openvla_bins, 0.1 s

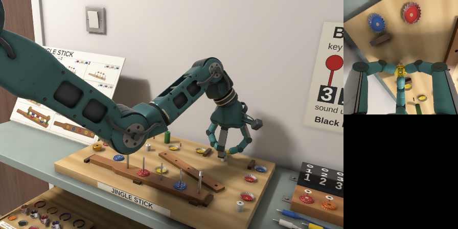R 147 111 829, -5 94 32, -99 -1 -14, 22, tips 0 -20 135, 16 9 135, -16 9 135. Base. Camera 414, 5 -94 -33

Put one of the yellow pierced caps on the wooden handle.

128 126 128 128 128 128 12 128 128 128 128 128 128 128 128 128 128 128 128
